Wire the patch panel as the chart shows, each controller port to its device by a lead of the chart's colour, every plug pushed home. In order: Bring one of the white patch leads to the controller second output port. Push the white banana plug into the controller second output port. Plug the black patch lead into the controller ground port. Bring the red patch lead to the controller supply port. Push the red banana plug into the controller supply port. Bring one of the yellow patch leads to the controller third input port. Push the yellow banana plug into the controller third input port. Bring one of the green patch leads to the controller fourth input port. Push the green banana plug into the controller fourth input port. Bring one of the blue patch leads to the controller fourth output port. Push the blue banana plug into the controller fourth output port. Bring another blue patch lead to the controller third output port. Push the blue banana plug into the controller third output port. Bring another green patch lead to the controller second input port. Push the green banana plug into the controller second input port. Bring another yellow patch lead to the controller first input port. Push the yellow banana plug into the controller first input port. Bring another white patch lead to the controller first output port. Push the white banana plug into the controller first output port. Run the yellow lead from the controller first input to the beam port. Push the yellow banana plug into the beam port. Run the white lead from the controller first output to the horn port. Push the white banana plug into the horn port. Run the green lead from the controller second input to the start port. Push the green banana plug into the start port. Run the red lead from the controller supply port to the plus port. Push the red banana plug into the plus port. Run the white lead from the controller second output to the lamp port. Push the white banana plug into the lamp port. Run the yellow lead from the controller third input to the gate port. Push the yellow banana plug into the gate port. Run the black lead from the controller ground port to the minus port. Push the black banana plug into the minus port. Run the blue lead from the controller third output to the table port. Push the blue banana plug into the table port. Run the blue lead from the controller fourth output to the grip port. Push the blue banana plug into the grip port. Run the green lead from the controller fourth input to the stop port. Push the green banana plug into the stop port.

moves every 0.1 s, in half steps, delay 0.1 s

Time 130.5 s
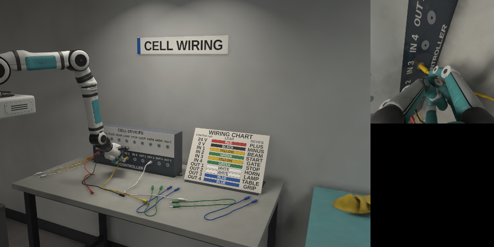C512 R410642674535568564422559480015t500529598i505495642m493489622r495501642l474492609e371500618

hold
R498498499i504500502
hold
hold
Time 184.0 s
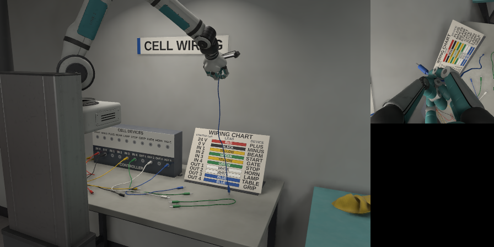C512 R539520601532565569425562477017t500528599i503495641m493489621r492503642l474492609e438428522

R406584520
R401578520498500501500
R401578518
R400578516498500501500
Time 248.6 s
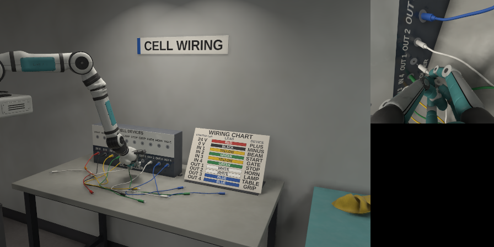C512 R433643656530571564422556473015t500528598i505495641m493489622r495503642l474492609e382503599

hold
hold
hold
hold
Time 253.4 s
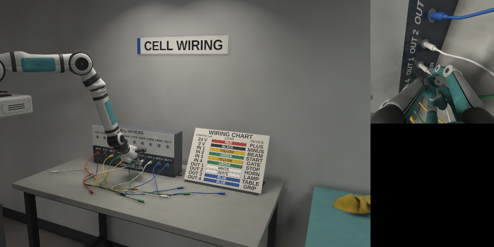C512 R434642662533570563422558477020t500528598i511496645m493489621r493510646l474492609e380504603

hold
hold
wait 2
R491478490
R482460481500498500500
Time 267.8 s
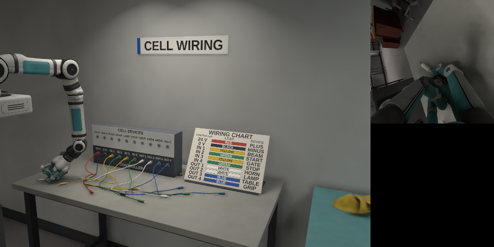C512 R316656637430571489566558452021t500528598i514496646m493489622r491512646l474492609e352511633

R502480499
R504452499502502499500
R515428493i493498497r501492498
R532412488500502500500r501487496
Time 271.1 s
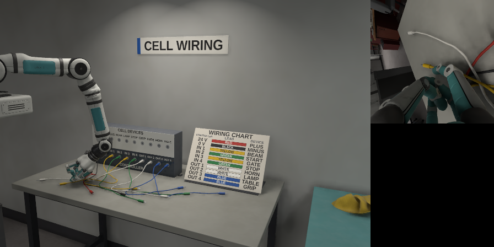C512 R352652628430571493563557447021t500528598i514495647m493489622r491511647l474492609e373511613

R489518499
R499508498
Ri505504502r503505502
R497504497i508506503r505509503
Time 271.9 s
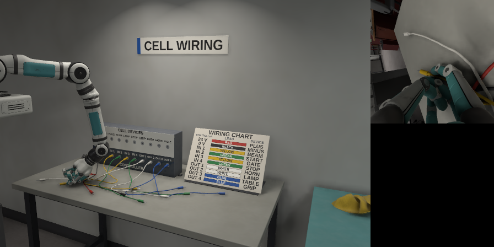C512 R349657628429570493562558448020t500528598i512494646m493489622r491509646l474492609e372515615

hold
Ri493504498r507493496
Ri488506492r509490492
hold
Ri495504495r504496496
Ri497502498r503498498
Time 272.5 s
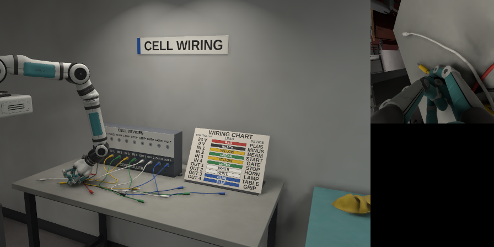C512 R349658628429571493563558447015t500528597i506495643m493489622r495503643l474492609e372515615

Ri491505494r507493494
Ri490505493r508493493
hold
Rr508493493
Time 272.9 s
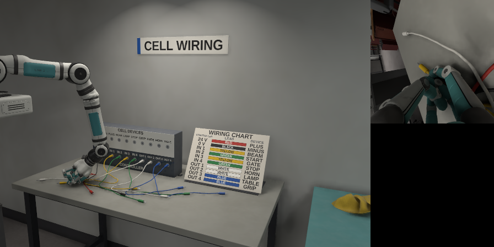C512 R348658628430571493563557447015t500528598i505495642m493489622r495503642l474492609e372515615

hold
hold
R499480498
R500458500500504500500
R506430505500518500500
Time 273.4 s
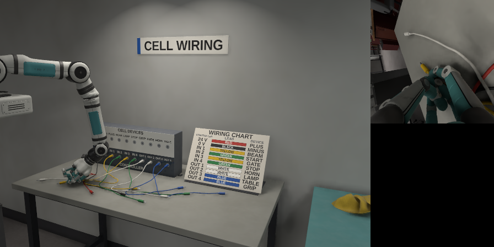C512 R349654628430571494562557447015t500528598i505495642m493489622r495503642l474492609e372511615

R511410507500536500500
R517398509500552500500
R520396511500562500500
R521402513501566502500
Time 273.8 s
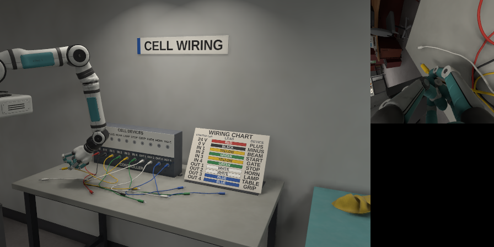C512 R351636631431571515544557431015t500528598i505495642m493489622r495503642l474492609e374495609

R521408514501568502500
R522416518501568502500
R525422522501568502500
R532432528502568499500
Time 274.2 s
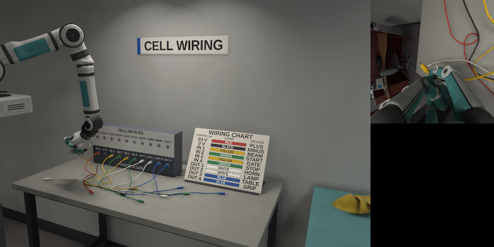C512 R357616635447571547504557418015t500528598i505495642m493489622r495503642l474492609e374474598

R540442534502566499500
R548460542500566500500i491506493
R555476550500568500500
R559490555502568499500
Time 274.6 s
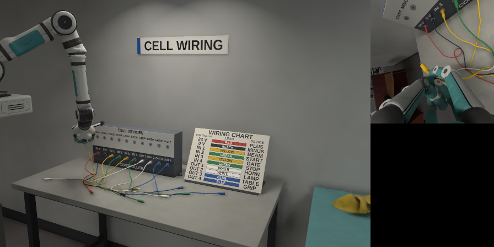C512 R368606644477571566464557426015t500528598i505495642m493489622r495503642l474492609e368461594

R562502558502568499500
R565512564500568500500
R569520567500564500500
R561530571501556498500
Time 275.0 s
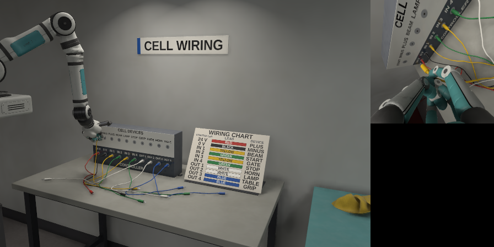C512 R383607658511571570432556453015t500528598i505495642m493489622r495503642l474492609e363461602

R551538572501546498500
R538536562499528498500
R525530547
R512516526
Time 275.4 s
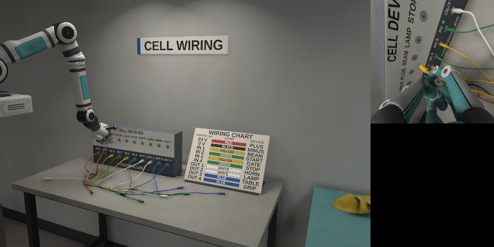C512 R394614672530571564422557473015t500528598i505495642m493489622r495503642l474492609e359470614

hold
hold
hold
hold
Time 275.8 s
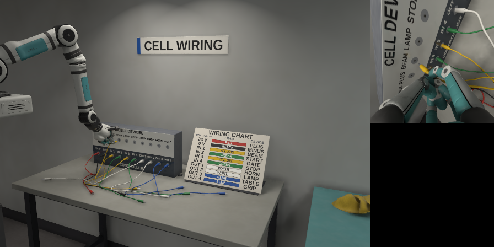C512 R395616674530571564422557473015t500528599i505495642m493489621r495503642l474492609e359472616

R500500500
hold
hold
hold
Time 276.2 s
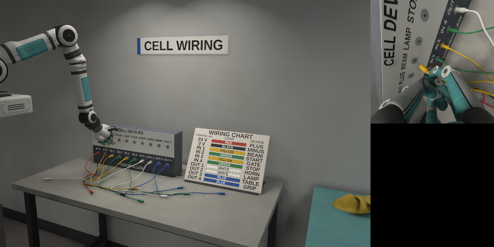C512 R395616674530571564423557473015t500529598i505495642m493489622r495503642l474492609e359473616

hold
hold
hold
hold
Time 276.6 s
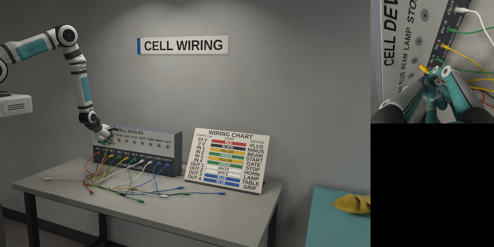C512 R395616674530571564423557473015t500528598i505495642m493489622r495503642l474492609e359473616

R501496504506508498500
R503496510511512495500
R502498506509508495500
hold
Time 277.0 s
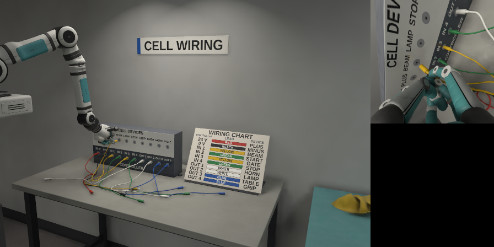C512 R395616675535567565423560480015t500528597i505495642m493489622r495503642l474492609e358474618

hold
hold
hold
hold
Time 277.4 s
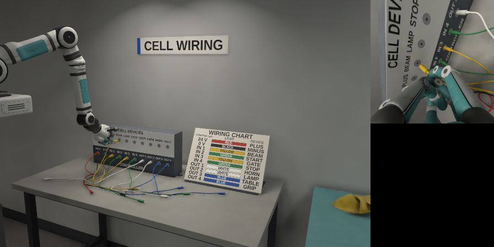C512 R395616675536566566423560481015t500528598i505495642m493489622r495503642l474492609e358474618

hold
hold
hold
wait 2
R501498502
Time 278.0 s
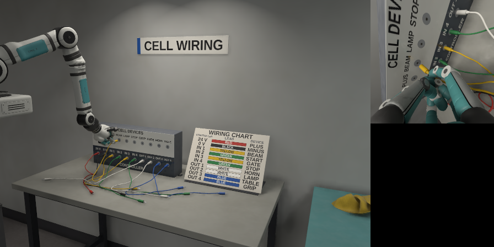C512 R395616675536566566423560481015t500529598i505495642m493489622r495503642l474492609e358475618

R502498508
R502500508
R502500506
R499498504
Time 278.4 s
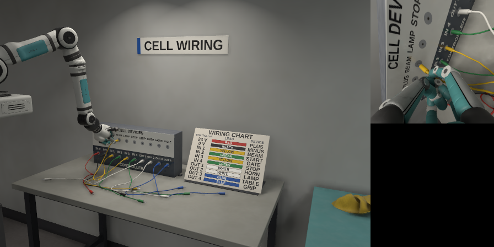C512 R396616677536566566423560481015t500528598i505495642m493489622r495503642l474492609e358475619

R498498507
R502496512
R507494515
R509492516
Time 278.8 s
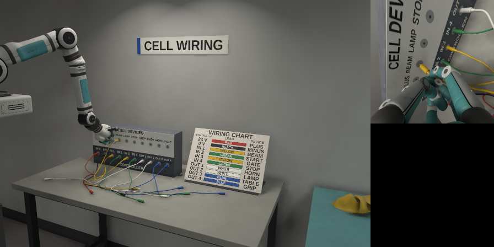C512 R396616679536567566423560481015t500528597i505496642m493489622r496503642l474492609e357475619

R509494514
R509492514
R507494515
R507496517r506491492
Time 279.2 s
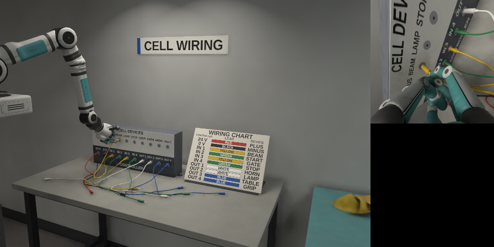C512 R397615681536567565422560481015t500528598i507498642m493489622r497505642l474492609e357475620

R507498515r507491492
R506496513
R505496511502500499500r507490492
R504498507i489503492r506490492
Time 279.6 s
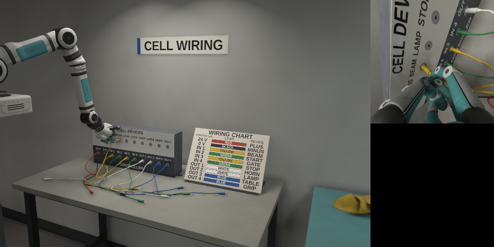C512 R398615682536567565422560481015t500528598i507499642m493489622r499506641l474492609e357475620

R504498505i489504492r507490492
R499500496
R495500489
R495500489i489505492r507491492
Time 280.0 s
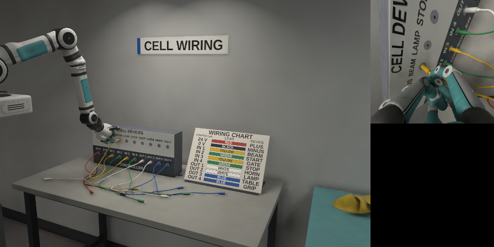C512 R397616681536567565422560481015t500528598i507497642m493489622r499505641l474492609e357476620

hold
hold
hold
hold
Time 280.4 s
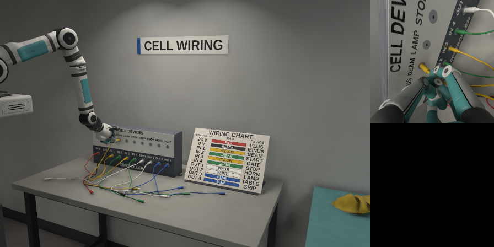C512 R397616681536566566423560481014t500528598i506496642m493489622r498504641l474492609e357476620

hold
hold
hold
hold
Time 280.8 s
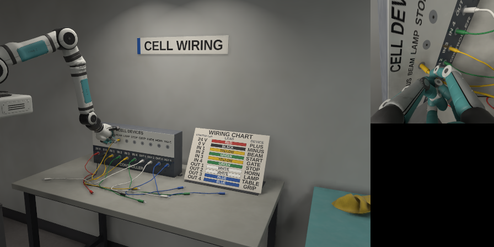C512 R397616681536566566423560481014t500528598i506496642m493489622r498504641l474492609e357476620

hold
hold
hold
hold
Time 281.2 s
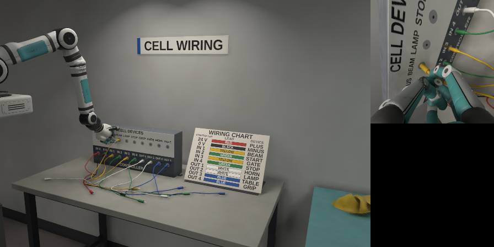C512 R397616681536566566423560481014t500528598i506496642m493489622r498503641l474492609e357476620

hold
Ri508500505r494508506
hold
hold
Rr497504502
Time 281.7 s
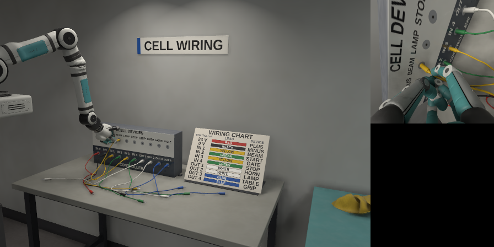C512 R397616680536566566422560481019t500528598i511496646m493489622r493509646l474492609e357476620

hold
hold
hold
hold
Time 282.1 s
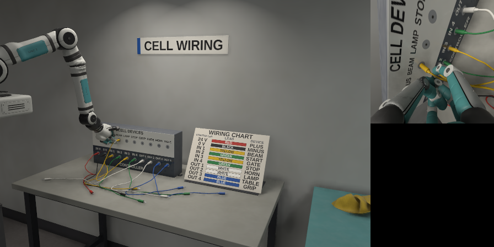C512 R397616680536566566422560481021t500528599i513496647m493489621r492511646l474492609e357476620

hold
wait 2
R493478490
R480460477500498500500
R459454460500480500500
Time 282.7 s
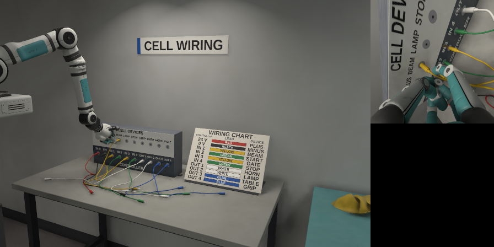C512 R396614680536567566422560481021t500528598i513496647m493489622r492511647l474492609e357474619

R437460450499458502500
R427472447499444502500
R423486448498436501500
R427494453500434500500
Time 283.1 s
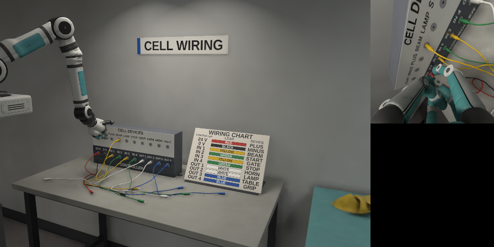C512 R381606669513568573432560457021t500528598i513496647m493489622r492511647l474492609e359463609

R430496457501434502500
R433496458499434502500
R435498459498434501500
R438502462498434501500
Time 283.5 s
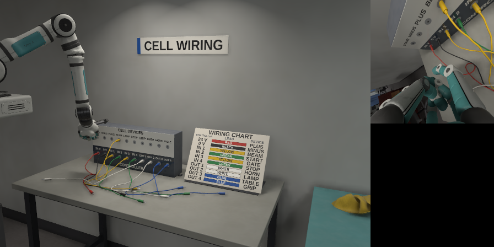C512 R367605661482568571456559433021t500529598i513496647m493489622r492511647l474492609e362463604

R438508462498434501500
R441518464498434501500
R442526468498434501500
R445538471500434500500
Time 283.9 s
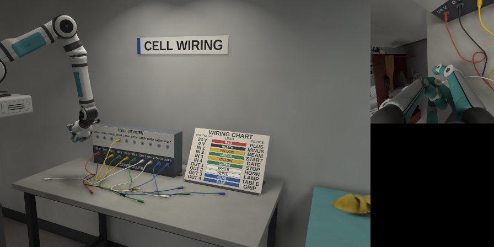C512 R353607653452569554493558419021t500528598i513496647m493489622r492511647l474492609e364465605

R448548472500434500500
R453558475499434498500
R458566479499436498500
R459576481499436498500
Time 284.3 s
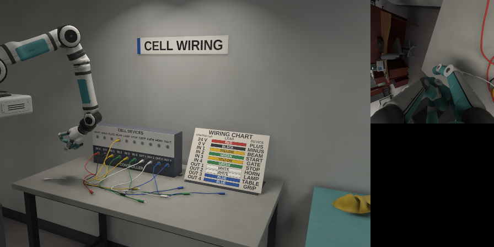C512 R341617647432569525533558426021t500528598i513496647m493489622r492511647l474492609e364475613

R459584481499438498500
R463588482499448498500
R470586484499460498500
R482570489501476498500
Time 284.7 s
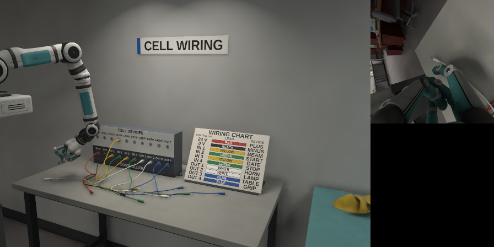C512 R333636642429570493562558447021t500528598i513496647m493489622r492511647l474492609e359494625

R492550494
R499526496
R499508498500502500500
hold
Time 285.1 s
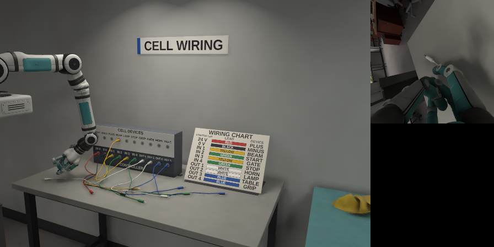C512 R330647640431570485568557454021t500528597i513496647m493489622r492511647l474492609e357505629

hold
hold
R489510499502498499500
R475524501
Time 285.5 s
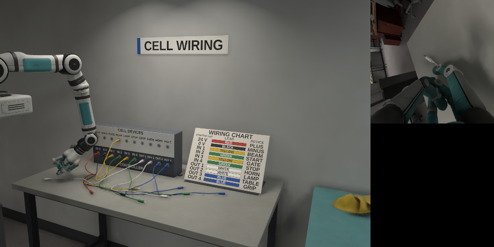C512 R330648641430570486568557454021t500528598i513496647m493489622r492511647l474492609e358505629

R467536502500498500500
R467542502500498500500
R477534501502498499500
R491520499
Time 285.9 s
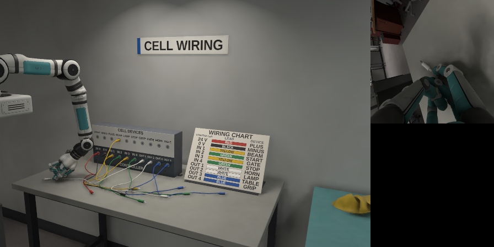C512 R323657641431570484569558456020t500528597i512495646m493489622r491510646l474492609e353513632

R499508498
Ri505502502r503505502
Ri509504503r504508503
Ri512506504r505510503
Ri514506505r504512504
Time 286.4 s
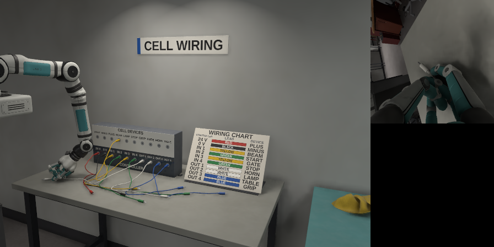C512 R323657641431570485569558456020t500528598i511494645m493489622r491508646l474492609e353514632

Ri515506505r503513504
hold
hold
Ri492504497r507493496
Ri488505492r509490492
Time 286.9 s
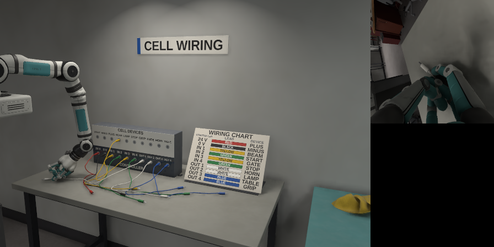C512 R323657641431570485568558456019t500528597i512495646m493489622r492509646l474492609e353514632

hold
Ri494503495r504495496
Rr503497497
Ri491505493r507493493
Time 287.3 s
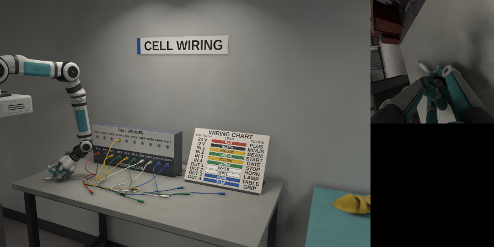C512 R323658641431571485569558456016t500528598i507495643m493489622r494504643l474492609e353514632

Ri490505493
hold
hold
hold
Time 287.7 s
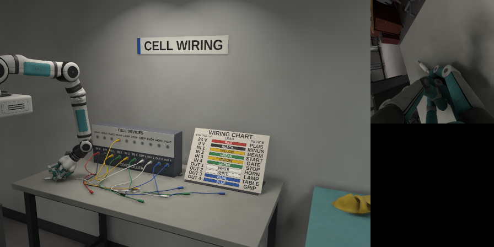C512 R323658641431571485569558456016t500528598i506495643m493489622r494503642l474492609e353514632

hold
hold
hold
R501480498
R506456498500502500500
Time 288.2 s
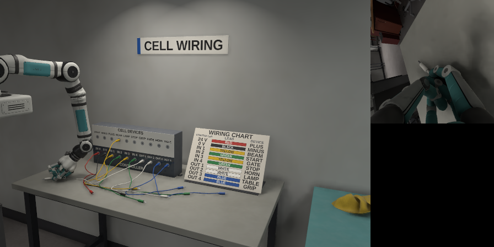C512 R323657641431571485569558456016t500528598i506495642m493489622r494503642l474492609e353513632

R520432498500510500500
R536416495500520500500
R556402491500530500500
R570394489501538502500
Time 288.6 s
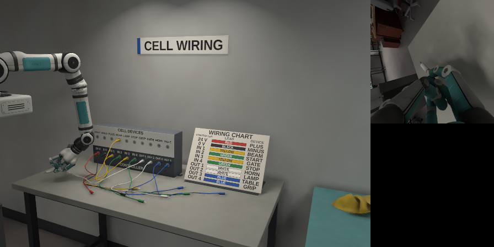C512 R327644641430571490565557451016t500528598i506494642m493489622r494503642l474492609e357501629

R576394489501546502500
R580400488501550502500
R588410481501552502500
R599422474499554502500
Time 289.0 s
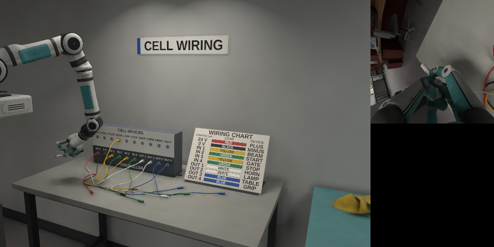C512 R346620640432571518542558430016t500528598i506494642m493489622r494503642l474492609e368475608

R605436468498556501500
R610452462500558500500
R614468457500560500500
R615478452501562502500
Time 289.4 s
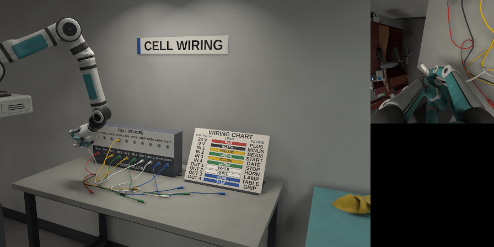C512 R370607633445571545508558419016t500528598i506494642m493489622r494503642l474492609e374466589

R617488452500562500500
R617496452500562500500
R616498456500560500500
R616500462500560500500
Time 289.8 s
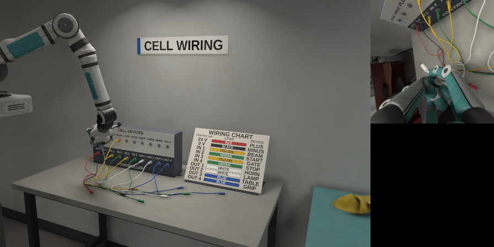C512 R393605625467570563474558423016t500529598i506494642m493489622r494503642l474492609e378466576

R620502474499558498500
R620506490499556498500
R620508516499554498500
R614510538499552498500
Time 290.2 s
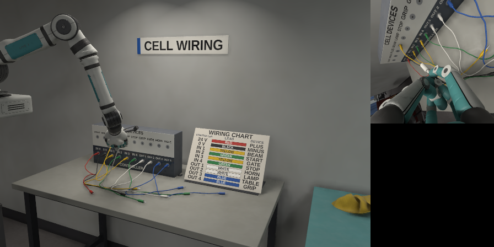C512 R421606619496570571444558441016t500528598i506494642m493489622r494503642l474492609e381469569

R605514562498548499500
R595518578499544498500
R578524583499536498500
R561530577499528498500
